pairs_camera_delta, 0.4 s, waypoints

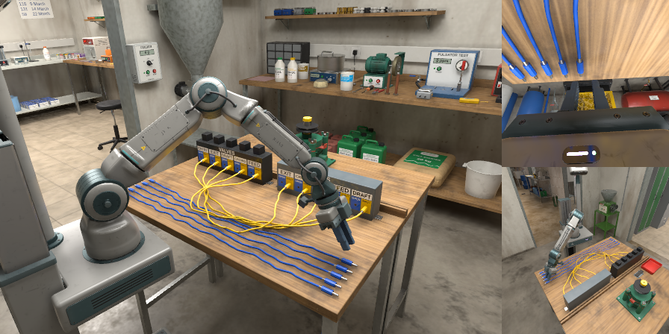R 270 213 967, 43 90 9, 59 -35 73, 22. Base. Camera 664, -4 -91 -41

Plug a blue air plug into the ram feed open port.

position x=-4 y=+10 z=-4 rotation rx=-0.3 ry=+3.3 rz=+1.2 | base forward=+0 left=+0 turn_left=+0.0
